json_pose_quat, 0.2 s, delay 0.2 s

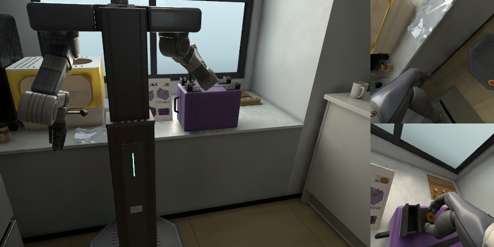R 597 -454 965, 1 2 -100, 84 -55 0, 29, tips 14 25 124, 24 69 126, 6 69 125, -10 41 64, -21 39 59. L 128 305 812, -44 26 -86, -90 -4 44, 96, tips 15 12 123, 21 -106 124, 4 -106 125, -13 -107 122, -28 -104 102. Base. Camera -968 47 1392, 87 -26 -41, -27 -96 3
{"right": {"position": [0.597, -0.454, 0.965], "rotation": [0.007, -0.879, -0.477, -0.009], "gripper": 0.029, "thumb": [0.014, 0.025, 0.124], "index": [0.024, 0.069, 0.126], "middle": [0.006, 0.069, 0.125], "ring": [-0.010, 0.041, 0.064], "little": [-0.021, 0.039, 0.059]}, "left": {"position": [0.128, 0.305, 0.812], "rotation": [0.068, 0.674, -0.690, -0.255], "gripper": 0.096, "thumb": [0.015, 0.012, 0.123], "index": [0.021, -0.106, 0.124], "middle": [0.004, -0.106, 0.125], "ring": [-0.013, -0.107, 0.122], "little": [-0.028, -0.104, 0.102]}, "base": [0.000, 0.000, 0.000]}

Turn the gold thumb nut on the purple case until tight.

{"right": {"position": [0.597, -0.456, 0.965], "rotation": [0.009, -0.652, -0.759, -0.008], "thumb": [0.015, 0.025, 0.124], "middle": [0.006, 0.068, 0.125], "ring": [-0.010, 0.040, 0.066], "little": [-0.021, 0.039, 0.058]}}
